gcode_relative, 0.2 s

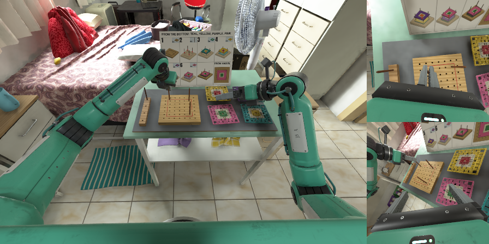R 588 -185 179, 48 66 -58, 54 -74 -41, 110. L 741 60 113, 45 -14 -88, -28 -96 1, 5. Base. Camera 133 -2 558, 65 -1 -76, -2 -100 0

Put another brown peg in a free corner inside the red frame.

T2 G91 G1 X0.0 Y-1.8 Z-3.0 A0.0 B0.0 C0.0 S0.0
